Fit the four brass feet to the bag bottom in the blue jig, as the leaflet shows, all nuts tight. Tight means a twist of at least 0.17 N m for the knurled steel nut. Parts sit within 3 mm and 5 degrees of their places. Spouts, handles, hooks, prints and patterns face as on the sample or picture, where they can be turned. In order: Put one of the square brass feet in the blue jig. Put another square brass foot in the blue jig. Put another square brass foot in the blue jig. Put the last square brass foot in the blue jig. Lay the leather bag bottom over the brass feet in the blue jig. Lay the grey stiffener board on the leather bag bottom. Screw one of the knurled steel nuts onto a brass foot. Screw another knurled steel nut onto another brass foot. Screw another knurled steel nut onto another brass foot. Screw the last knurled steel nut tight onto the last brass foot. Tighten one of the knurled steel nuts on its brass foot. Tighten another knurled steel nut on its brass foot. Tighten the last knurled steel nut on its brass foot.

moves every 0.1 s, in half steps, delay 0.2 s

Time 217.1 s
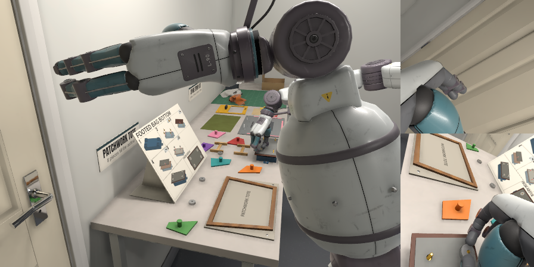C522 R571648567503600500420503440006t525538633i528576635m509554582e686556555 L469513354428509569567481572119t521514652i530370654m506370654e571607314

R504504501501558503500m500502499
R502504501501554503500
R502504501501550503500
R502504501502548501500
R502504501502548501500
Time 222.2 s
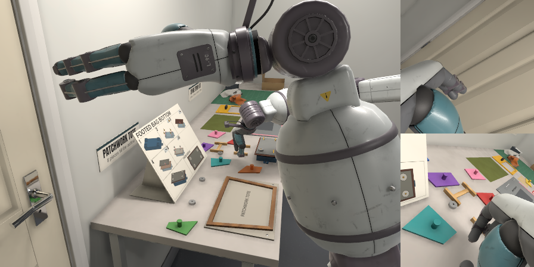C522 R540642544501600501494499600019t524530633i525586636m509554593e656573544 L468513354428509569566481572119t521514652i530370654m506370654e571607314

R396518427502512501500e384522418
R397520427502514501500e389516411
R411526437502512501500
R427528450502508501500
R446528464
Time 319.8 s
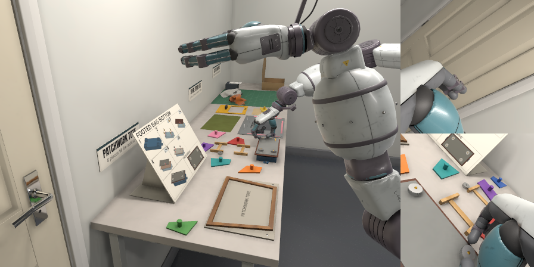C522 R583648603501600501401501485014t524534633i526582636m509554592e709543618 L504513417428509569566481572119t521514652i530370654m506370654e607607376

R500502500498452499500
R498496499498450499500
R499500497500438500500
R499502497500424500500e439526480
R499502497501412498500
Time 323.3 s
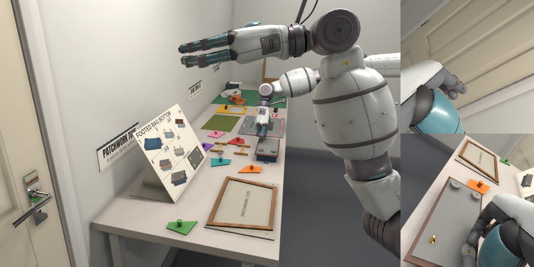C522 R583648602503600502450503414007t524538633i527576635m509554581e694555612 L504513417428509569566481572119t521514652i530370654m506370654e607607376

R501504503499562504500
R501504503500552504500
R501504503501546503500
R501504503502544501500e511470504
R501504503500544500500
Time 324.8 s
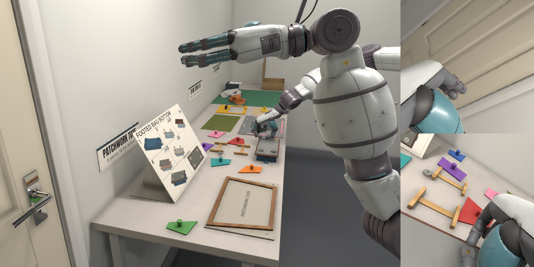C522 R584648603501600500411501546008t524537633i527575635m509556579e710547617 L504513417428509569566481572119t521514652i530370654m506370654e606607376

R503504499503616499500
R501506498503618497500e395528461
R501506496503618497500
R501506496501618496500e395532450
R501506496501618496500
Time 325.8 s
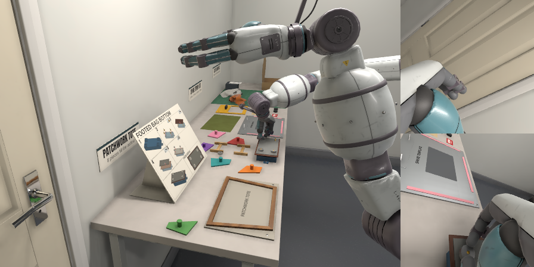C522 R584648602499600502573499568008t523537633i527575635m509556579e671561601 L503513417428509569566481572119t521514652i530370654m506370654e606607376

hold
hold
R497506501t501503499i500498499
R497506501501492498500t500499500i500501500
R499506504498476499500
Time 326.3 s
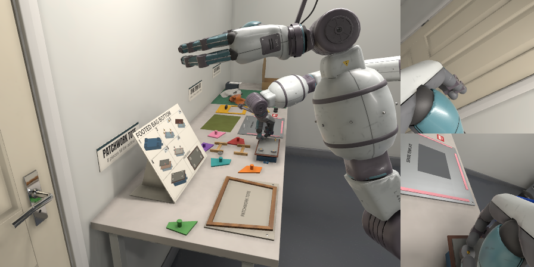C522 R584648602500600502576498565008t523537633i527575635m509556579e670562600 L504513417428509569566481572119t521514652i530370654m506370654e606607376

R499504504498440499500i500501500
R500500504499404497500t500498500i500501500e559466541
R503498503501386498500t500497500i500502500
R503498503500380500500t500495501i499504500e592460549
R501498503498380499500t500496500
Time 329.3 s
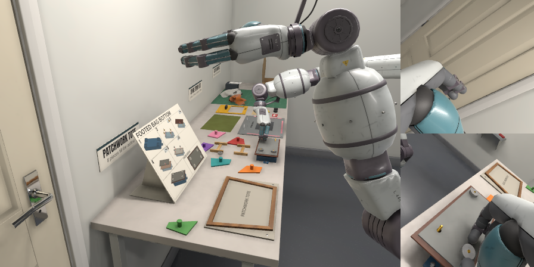C522 R583648602499600500502500400015t524533633i526582635m509554593e683558608 L503513417428510568566481572119t521514652i530370654m506370654e606607377

R503500499506380496500
R502500501506380496500e436482455
R502500501506406496500
R501500503506452496500
R500498504
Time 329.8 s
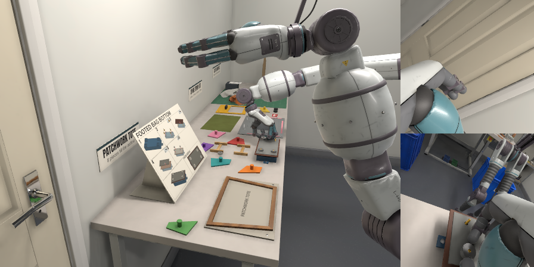C522 R583649601500600499588500452015t524533633i526582635m509554593e659557594 L503513417428510569566481572119t521514652i530370654m506370654e606607377

hold
hold
hold
Rt500501500i500499500
R503500499498500499500t500505500i500495500
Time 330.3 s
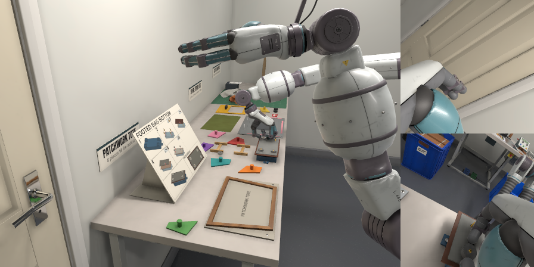C522 R583648602501600501593500462015t524533633i526582635m509554593e657556592 L503513417428509569566481572119t521514652i530370654m506370654e606607377

R503500499498502499500
R502500501500504500500i500495500
R500500500500510500500t500498500i500499500
R500500500500524500500t501500499i501498499m500500499
R499502502500560500500t501504498i501496498m500499496e513508510
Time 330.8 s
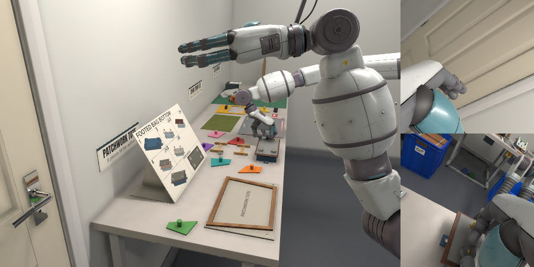C522 R583648602501600501592499461009t524537633i526578636m509554593e657556592 L503513417428509569566481572119t521514652i530370654m506370654e606607376

R497502503500596500500t501506498i501495498
R499500504499614502500m500500496
R499500504499618502500t501506499i501494498m500500496e587506558
R500500504499618502500m500500496
R500502504499618504500m500500496e620490567
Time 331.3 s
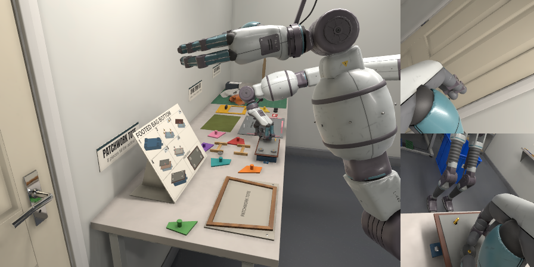C522 R583648602502600502544501410007t524538632i527576634m509554588e664559597 L503513417428509569566481572119t521514652i530370654m506370654e606607376

R500502504499620504500t501506498m500500496
R500502504499616504500m500500496e625478554
R503502503498602506500
R501502503498586506500m500501498
R501502503499578504500e565470521
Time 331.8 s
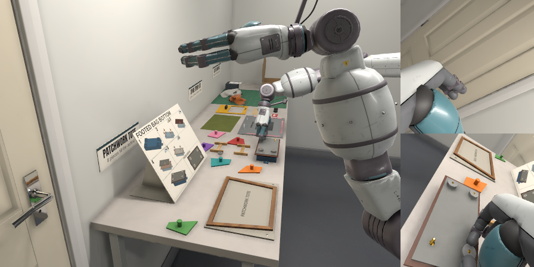C522 R583649602504600501445503416007t524538633i527576635m509554581e692556612 L504513417428509569566481572119t521514652i530370654m506370654e606607376

R502502501500566504500m500502498
R502502501501552503500
R500502500501546503500
R499502502501546503500
R500502500501544503500
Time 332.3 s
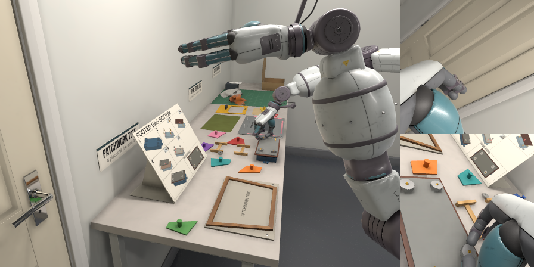C522 R583649603503600500407502462008t524538633i527576635m509556578e707549617 L504513417428509569566481572119t521514652i530370654m506370654e606607376

R500502500500544500500
R500502500500546500500
R500502500500546500500
R500502500502546501500
R502502501502546501500
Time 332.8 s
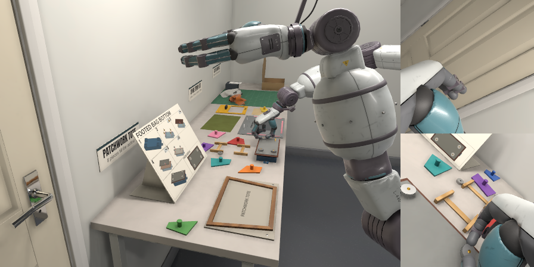C522 R583649603502600500400502503008t524538633i527576635m509556578e710544618 L504513417428509569566481572119t521514652i530370654m506370654e606607377

R502502501502554501500
R502502501502568501500
R500502500502576501500e467516491
R500502500503588499500
R500502500501604498500e424520479
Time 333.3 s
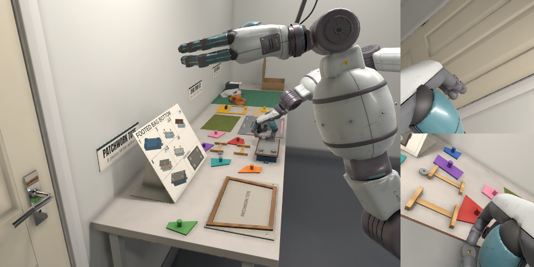C522 R584649603501600500414501551008t524538633i527576635m509556578e710548618 L504513417428509569566481572119t521514652i530370654m506370654e606607376

R503504499501616498500e404524471
R501502498503618497500
R501502498503618497500e391530455
R501502498501620496500t503507498i500495498
R501502498501620496500e403534447
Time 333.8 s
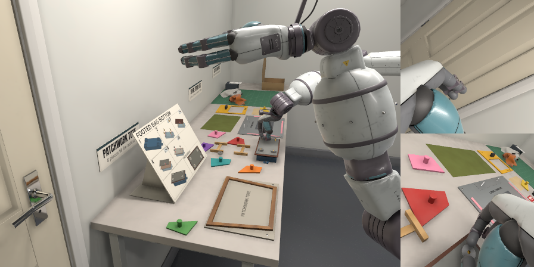C522 R584648603499600500492500600008t523537633i527575635m509556578e692553612 L503513417428509569566481572119t521514652i530370654m506370654e606607376

R501504498500618496500
R499504497500588496500
R500504500500544496500
R500504500500512496500
hold
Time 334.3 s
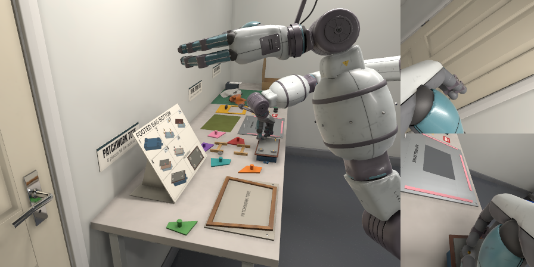C522 R584648602500600501575499567008t524538633i527576635m509556578e671562601 L503513417428510569566481572119t521514652i530370654m506370654e607607376

hold
Rt501503499i500498499
Rt499500500i500500501
R500504500498494499500t500499500i500501500
R500502500498486499500t500499500
R499502502498456499500t501498500i500501499e522480520
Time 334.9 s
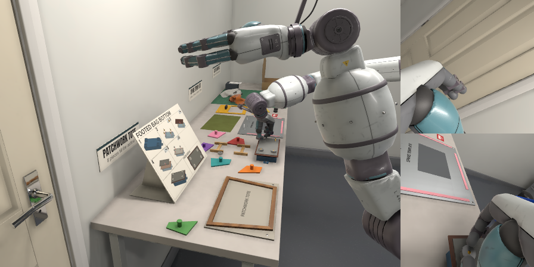C522 R584648602501600502576498565009t523537633i526576636m509556578e670563599 L503513417428509569566481572119t521514652i530370654m506370654e607607376

R501500503498416499500i500502500
R501498503498390499500t500495501i499505500e574462546
R501496503498382499500t500495500
R501498503500380500500t500498500m500500502e598464547
R501500503499380502500t500501500m500499507
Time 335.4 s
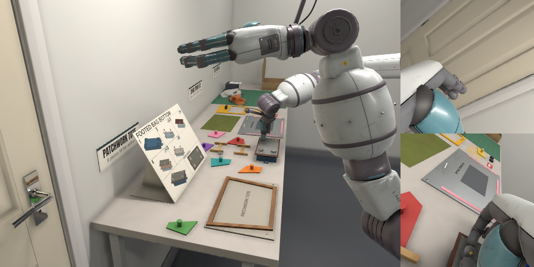C522 R584648603501600501523499597015t524533633i526580635m509556578e679557606 L503513417428509569566481572119t521514652i530370654m506370654e606607377

R497498501497382501500t500503500i500501500m500498509e605470539
R499498502497384501500m500498509
R499498502497394501500t500501500m500500507
R499498502497410503500e559480515
R497498501497422503500m500500503
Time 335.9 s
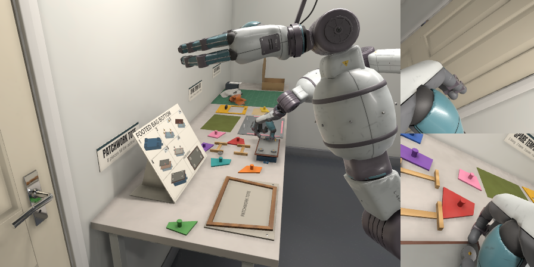C522 R584648603502600502427501568014t524534633i526583635m509554589e703550616 L503513417428509569566481572119t521514652i530370654m506370654e606607376

R496498500496430500500e517472505
R496500500496442500500
R496496500497452503500
R500500500497456501500
R497498501498456499500e492490499
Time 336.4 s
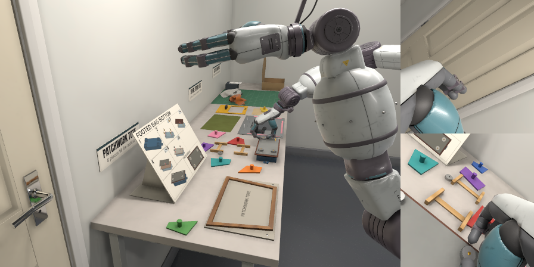C522 R583648603502600501401502511014t524534633i526583635m509554593e710544618 L503513417428509569566481572119t521514652i530370654m506370654e607607376

R495498502498456499500
R496500500498456499500
R498500499500454500500e499542497
R501500498500450500500e498554495
R502502501498450499500
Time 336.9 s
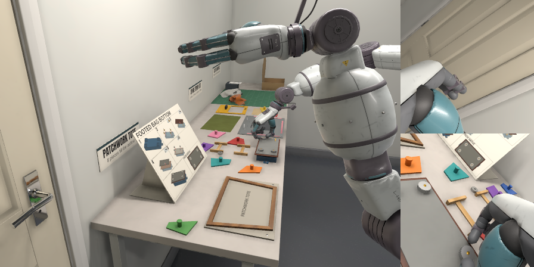C522 R583648603502600501404502471014t524534633i526583635m509554593e708544617 L503513417428509569566481572119t521514652i530370654m506370654e606607376

R498498499497448501500
R499502497498434499500
R497502497500420500500
R497502497501410498500e411524469
R499504497501396498500
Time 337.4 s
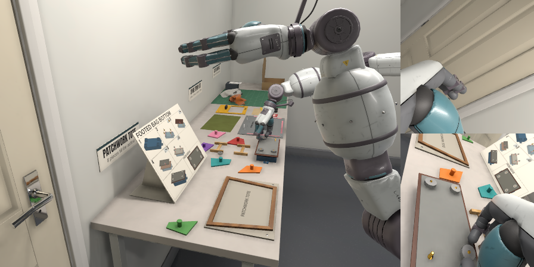C522 R583648602501600500432501427014t524534633i526583635m509554593e704555615 L504513417428509569566481572119t521514652i530370654m506370654e606607377

R499500497501386498500e370514447
R501504496501380496500
R499500497503380497500e373500431
R501500498504380495500
R503498499504398495500
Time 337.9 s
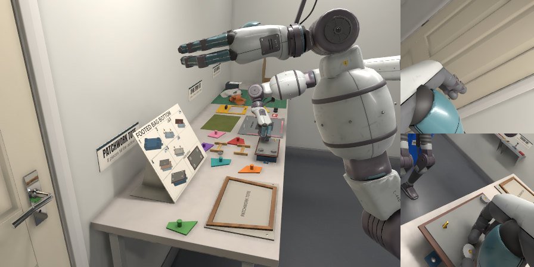C522 R583649602499600499522499403014t524534633i526583635m509554593e677561604 L503513417428510568566481572119t521514652i530370654m506370654e606607377

R503500499504442495500
hold
hold
hold
hold
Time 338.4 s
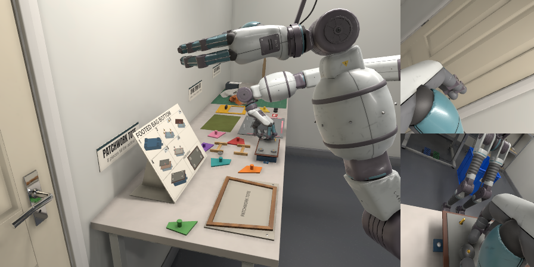C522 R583648601501600500572499430014t524534633i526583635m509554593e661561594 L503513417428509569566481572119t521514652i530370654m506370654e607607376

Rt500501500i500499500
Rt500504500i500496500
Rt500505500i500495500
R500500500502502501500i500495500
R500500500502510501500t500497500i500495500
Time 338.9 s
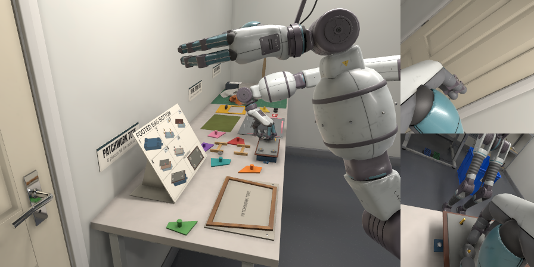C522 R583648602502600500572499430011t524536633i526580635m509554593e661560594 L503513417428509569566481572119t521514652i530370654m506370654e607607376

R500500500500524500500i500498500e509496510
R499502502500556500500t501505498i501494497m500500498
R499500504500588500500t502514495i503488494m500500496
R500500506499604502500t502519492i503484491e590502555
R500500506499608504500m500500496
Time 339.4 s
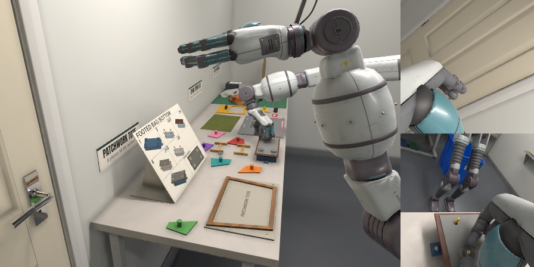C522 R583648601502600502549501413008t524537633i527575635m509554592e664560596 L503513417428509569566481572119t521514652i530370654m506370654e607607376

R502500507499608504500t502519491i503481490m500500496e616490561
R502502505499608504500m500500496
R502502505499604502500m500500496
R502502505499598504500m500500496e601474538
R503502503499584504500
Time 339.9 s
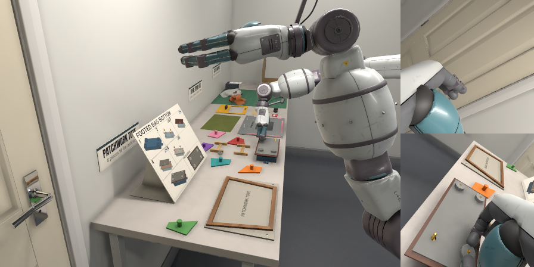C522 R582649602503600501457502410007t524538633i526576635m509554585e689559610 L503513417428509569566481572119t521514652i530370654m506370654e607607376

R504502501500570504500t502519491m500500497
R502502501501562503500e540468514
R502502501501558503500m500501498
R502502501501554503500e519464507
R503502499501548503500
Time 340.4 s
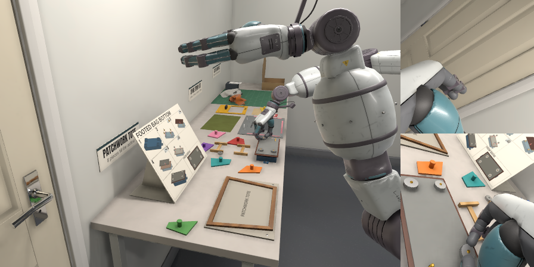C522 R583649603502600500410502457007t524538633i527575635m509554580e707552617 L504513417428509569566481572119t521514652i530370654m506370654e606607376

R503502499500546500500
R503502499500546500500e516508502
R503504499500550500500e519528501
R503504499502556501500e520542499
R503504499502560501500e512546496
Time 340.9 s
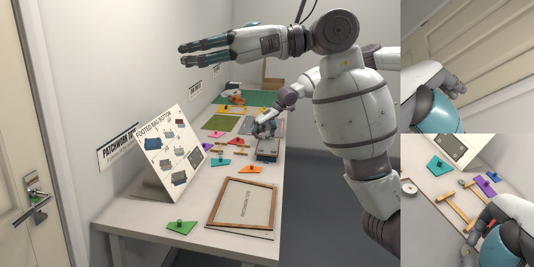C522 R583649603502600500400502500007t524538633i527576636m509555579e711547618 L503513417428509569566481572119t521514652i530370654m506370654e606607377

R503502499502562501500
R503502499502564501500
R501502498502562501500
R500502500503554499500
R500502500503538499500
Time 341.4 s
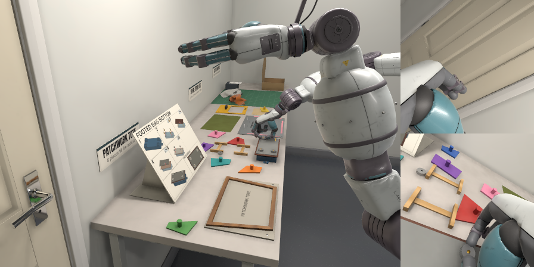C522 R584648603501600500415501552007t523538633i527576636m509555579e713555617 L503513417428509569566481572119t521514652i530370654m506370654e606607376

hold
R499502502502506501500
hold
hold
hold
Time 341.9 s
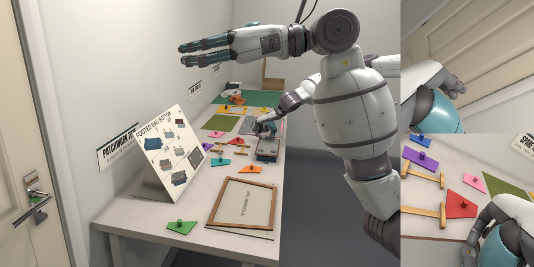C522 R584648603500600500428500570007t522538633i527576636m509555579e709558616 L504513417428509569566481572119t521514652i530370654m506370654e606607376

Rt503510496i502490495
Rt500501500i500499500
Rt500499500i500501500
Rt500499500
Rt500499500i500502500
R500502500t500498500
Rt500494501i499505500m500500501
Rt501491501i498509500m500499506
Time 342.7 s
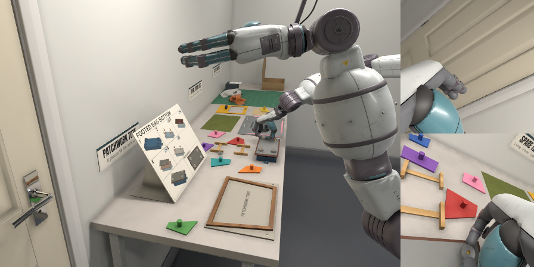C522 R584648603500600501428500570010t522536633i527577636m509555579e709558616 L503513417428509569566481572119t521514652i530370654m506370654e606607376

Rt502495500i499507499m500500507
Rt502500499m500500508
Rm500500507
Rm500500505
Rt500501500m500500503
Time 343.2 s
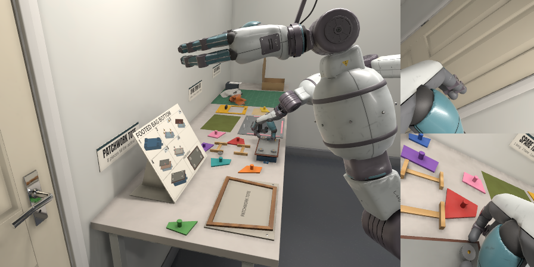C522 R584649603500600501428500570020t524530633i526586635m509554588e709558616 L503513417428509569566481572119t521514652i530370654m506370654e606607376

hold
R500492500
R500478500
R491472496500498500500
R474476490501494498500
R449486482499488497500e456498491
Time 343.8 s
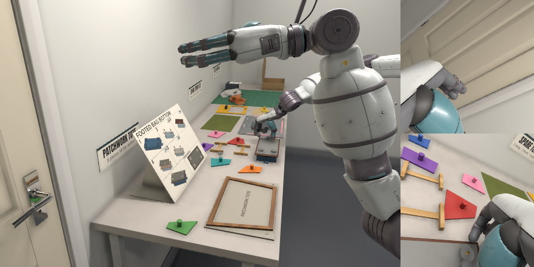C522 R584647603500600501428500570019t524531633i526586635m509554592e709558616 L503513417428509569566481572119t521514652i530370654m506370654e606607376

R420492473500482500500e438502484
R404496466500476500500e424506479
R394500463500470500500e417510472
R392504462500470500500e414512466
R391504461499470502500e412510461
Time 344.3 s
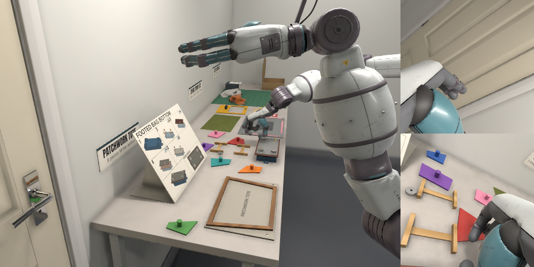C522 R569643598501600501420500560019t524531633i526586635m509554592e697558613 L503513417428509569566481572119t521514652i530370654m506370654e606607377

R392514462499470502500e412514457
R392518464501468503500e411516452
R402522466501472503500e417518448
R417526472499478502500e427518450
R435528479499484502500
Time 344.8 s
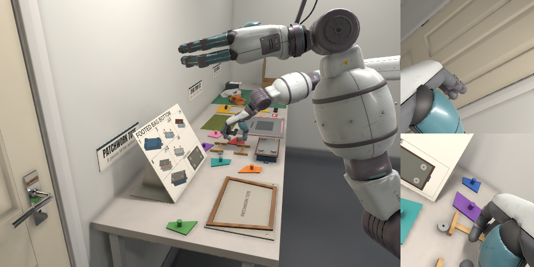C522 R540645588502600501407502536019t524531633i526586635m509554592e674561602 L504513417428510568566481572119t521514652i530370654m506370654e606607377

R455532484501490503500
R471522491501494503500
hold
hold
R503502499
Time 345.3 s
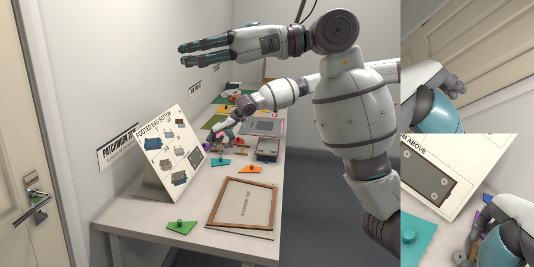C522 R525652582502600501403501522019t524531633i526586635m509554592e659565591 L503513417428509569566481572119t521514652i530370654m506370654e606607377

hold
R500510500
R500522500
R500532500
R500532500
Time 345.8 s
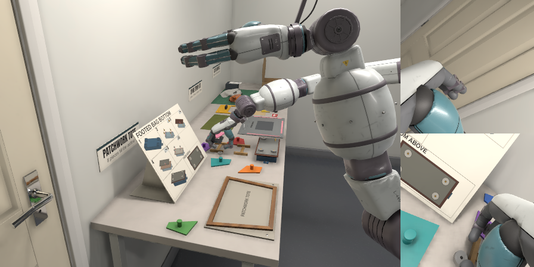C522 R524653583501600501403501522019t524531633i526586635m509554592e659566591 L504513417428509569566481572119t521514652i530370654m506370654e606607376

R500526500
R500520500
R500514500
R502508501
hold
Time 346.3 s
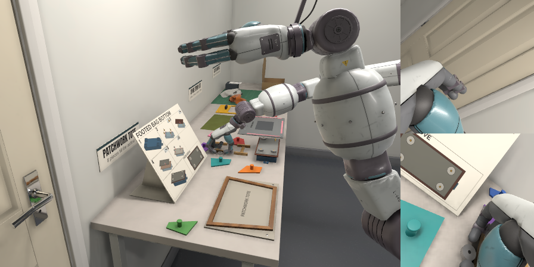C522 R524660583501600501403501522019t524531633i526586635m509554592e658570589 L503513417428509569566481572119t521514652i530370654m506370654e606607376

hold
hold
Rt500503500i500497500
Rt500505500i500496500
Ri500496500
Ri500496501
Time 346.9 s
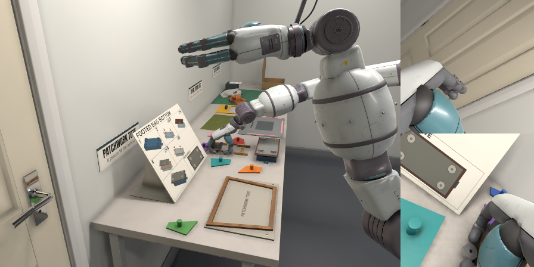C522 R525661583501600501403500522017t524532633i526584634m509554592e658570589 L503513417428509569566481572119t521514652i530370654m506370654e606607376

R500502500i500496501
Rt500502500i500496501
Rt500502500i500496500
Rt500499500i500499500
Rt500501499i500498499m500500497
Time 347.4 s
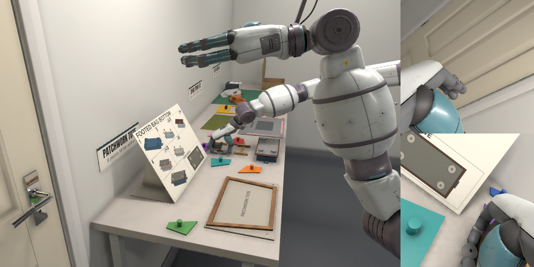C522 R525661583501600501403500522010t524536633i526579635m509554592e658570589 L504513417428509569566481572119t521514652i530370654m506370654e606607376

Rm500499496
Rt500504499i500497500m500500496
Ri500497500m500500496
Rm500500496
Rt501503499m500500496
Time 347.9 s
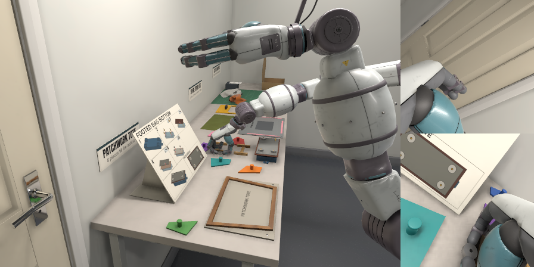C522 R525661583501600501403501522009t524536633i526578635m509554588e658570589 L503513417428509569566481572119t521514652i530370654m506370654e606607376

Rm500500496
hold
R500496500m500501498
R500484500
R502474501e503482510
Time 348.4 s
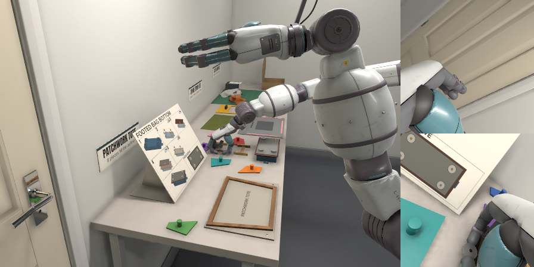C522 R525661583501600501403501522009t525537633i526578635m509554582e658570589 L504513417428509569566481572119t521514652i530370654m506370654e606607376

R504466501500498500500t500503499i501496498m500500499e506478511
R514462501498486499500e518478520
R528454505498470499500e536476534
R546456509500456500500e548478542
R554458510498446499500
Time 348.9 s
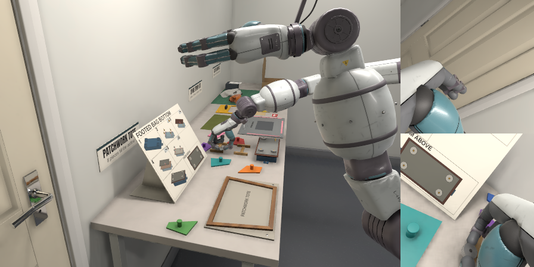C522 R527653583501600501401501516009t525537633i527577635m509555581e660566592 L503513417428509569566481572119t521514652i530370654m506370654e606607376

R553462512498440499500
R553474512498438499500
R550484509498438499500
R550488509496438499500
R550488509496438499500e510510502
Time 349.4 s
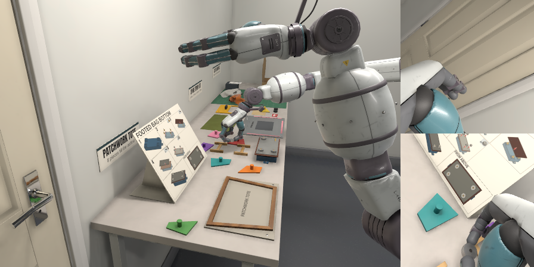C522 R540644585501600502406501467009t525537633i527577635m509555581e672564601 L504513417428509569566481572119t521514652i530370654m506370654e606607376

R550488509499438497500
R549488511499438497500
R550492509499438497500
R550492509499440497500
R548490508499440497500e482494491
